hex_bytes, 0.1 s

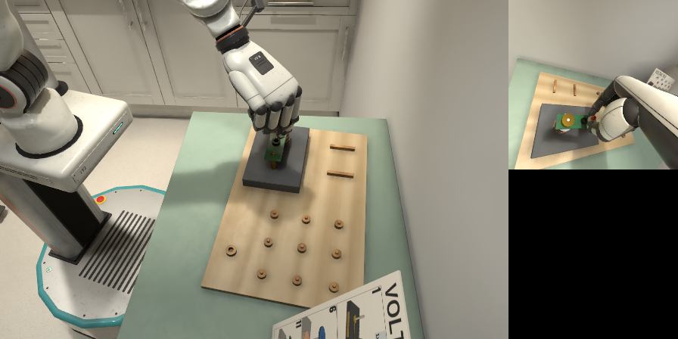R 17 539 564, 0 100 -1, 74 -1 -67, 0, tips 15 51 175, 24 82 178, 9 64 89, -15 61 80, -31 59 72. Camera 670, -4 77 64, 100 5 0

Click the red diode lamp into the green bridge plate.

8027FC7FD7FC8077FFFF5800800800800800800800800800800800800800800800
